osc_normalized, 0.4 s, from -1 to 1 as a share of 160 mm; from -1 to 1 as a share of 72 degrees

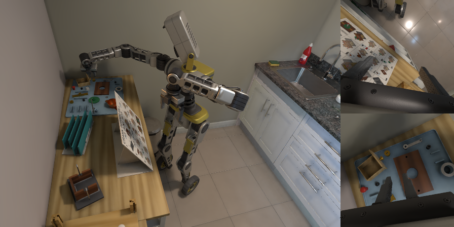R 352 -669 146, -32 -36 -87, -75 66 0, 26. L 364 174 344, 0 0 -100, 0 100 0, 110. Base. Camera 977 716 1047, -56 -50 -66, -71 70 8

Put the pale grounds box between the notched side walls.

[-0.049, -0.461, -0.123, -0.029, 0.015, 0.232, 0.59, 0.000, 0.000, 0.000, 0.000, 0.000, 0.000, -1.00, 0.000, 0.000, 0.000]
